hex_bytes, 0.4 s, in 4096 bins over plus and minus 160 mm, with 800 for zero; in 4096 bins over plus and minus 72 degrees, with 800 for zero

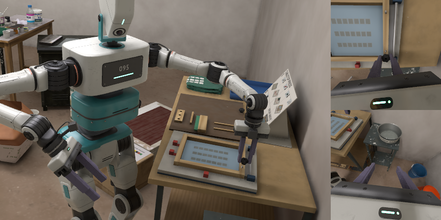R -139 727 894, 70 71 -6, -8 0 -100, 80. L 396 802 1223, 1 100 0, 100 -1 -6, 29. Base. Camera 1719, 4 45 89, 100 -9 0

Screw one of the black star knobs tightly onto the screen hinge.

8008008008008008005F183A80983E80E7FD800FD8800800800
